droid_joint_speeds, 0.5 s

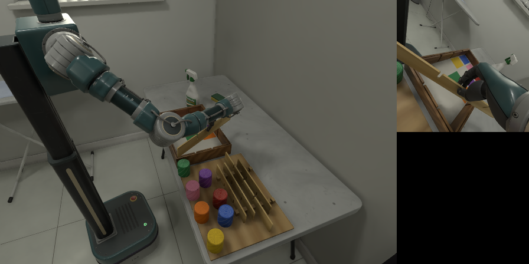R joints 38 37 -36 66 91 -91 -97, 518 -200 169, -1 11 -99, -29 95 10, 1, tips 15 39 125, 24 55 126, 7 55 125, -10 43 56, -22 42 51. Torso joints 832. Base. Camera 47 -879 815, 41 66 -63, 85 -53 0

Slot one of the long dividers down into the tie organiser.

[0.17, -0.25, -0.24, -0.09, -0.11, -0.31, -0.38, 1.00, 0.000, 0.000, 0.000, 0.000, 0.000, 0.000, 0.000, 0.000, 0.000, 0.000, 0.000, 0.000, 0.000, 0.000, 0.000, 0.000, 0.000, 0.000, 0.000]
